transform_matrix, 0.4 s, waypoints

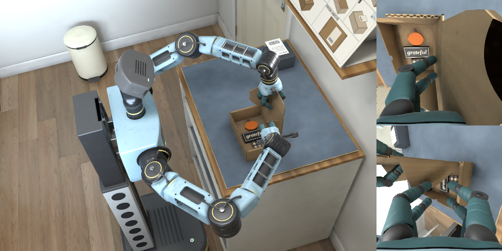R 507 -122 160, 17 70 -70, -1 -71 -71, 28, tips 19 -21 131, 19 23 131, -19 23 131, -19 -23 131. L 571 1 191, 13 0 -99, 99 -1 13, 8, tips 18 12 132, 19 -12 131, -19 -12 131, -19 12 131. Base. Camera 93 -966 1422, 9 61 -78, 96 -26 -10
right matrix: 0.985 -0.007 0.173 0.507 -0.127 -0.707 0.695 -0.122 0.118 -0.707 -0.697 0.160; gripper: 0.028; thumb: 0.019 -0.021 0.131; index: 0.019 0.023 0.131; middle: -0.019 0.023 0.131; ring: -0.019 -0.023 0.131
left matrix: 0.007 0.991 0.130 0.571 1.000 -0.007 -0.001 0.001 0.000 0.130 -0.991 0.191; gripper: 0.008; thumb: 0.018 0.012 0.132; index: 0.019 -0.012 0.131; middle: -0.019 -0.012 0.131; ring: -0.019 0.012 0.131
base: 0.000 0.000 0.000

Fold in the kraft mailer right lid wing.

right matrix: 0.985 -0.005 0.172 0.536 -0.125 -0.706 0.697 -0.088 0.118 -0.709 -0.696 0.160; gripper: 0.032; thumb: 0.019 -0.025 0.131
left matrix: 0.012 0.991 0.131 0.572 1.000 -0.013 0.005 0.001 0.007 0.131 -0.991 0.187; gripper: 0.009; index: 0.019 -0.013 0.132
base: 0.000 0.000 0.001
